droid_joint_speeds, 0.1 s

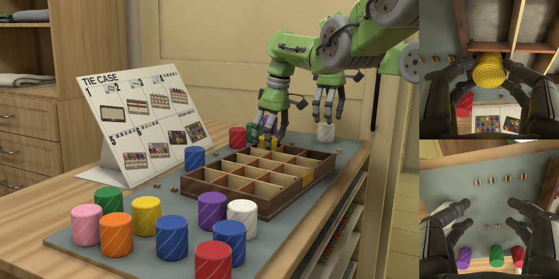R joints 33 -21 84 47 126 141 8, 420 -422 125, 0 0 -100, 11 99 0, 56, tips 19 -36 147, 18 36 147, -18 36 147, -18 -36 147. L joints -47 61 -10 40 142 102 99, 540 -250 79, 16 -2 -99, 11 99 0, 39, tips 19 27 146, 18 -28 146, -18 -28 146, -18 27 146. Torso joints 806. Base. Camera 129 771 386, 49 -83 -27, -86 -51 0

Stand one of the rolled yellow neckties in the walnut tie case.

[0.00, 0.00, 0.00, 0.00, 0.00, 0.00, 0.00, 0.55, 0.000, 0.000, 0.000, 0.000, 0.000, 0.000, 0.000, 0.000, 0.000, 0.000, 0.000, 0.000, 0.00, 0.00, 0.00, 0.00, 0.00, 0.00, 0.00, 0.68, 0.003, 0.020, 0.001, 0.000, -0.019, 0.002, 0.000, -0.020, 0.002, 0.000, 0.017, 0.002, 0.000, 0.000, 0.000, 0.00]
